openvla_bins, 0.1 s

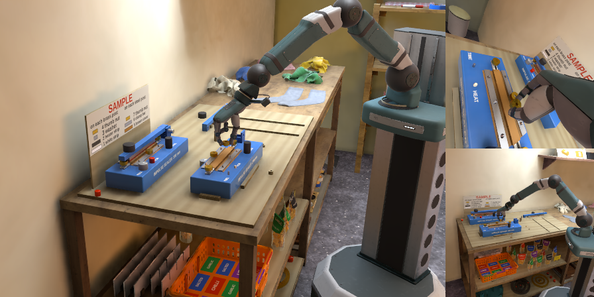R 10 -23 1610, -1 93 37, -95 11 -31, 9, tips 15 30 124, 15 62 125, 7 45 62. Base. Camera 701, 1 -93 -37

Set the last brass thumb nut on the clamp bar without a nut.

130 136 125 128 126 127 0 128 128 128 128 128 128 128 128 128 128 128 128
